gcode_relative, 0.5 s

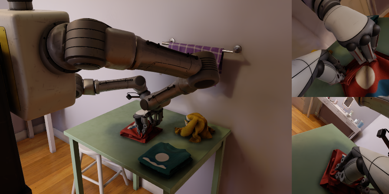R 552 -16 44, 7 1 -100, -1 100 1, 0, tips 17 40 134, 26 55 136, 5 52 135, -11 52 132. L 659 -11 44, 8 0 -100, 0 100 0, 0, tips 17 -44 135, 28 -56 136, 7 -56 135, -11 -51 131. Base. Camera -283 -734 662, 72 59 -36, 64 -77 0

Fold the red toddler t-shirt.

T1 G91 G1 X0.1 Y-0.3 Z-1.3
T2 G91 G1 X-0.1 Y0.2 Z-1.3 A0.2 B0.4 C0.0 S0.0
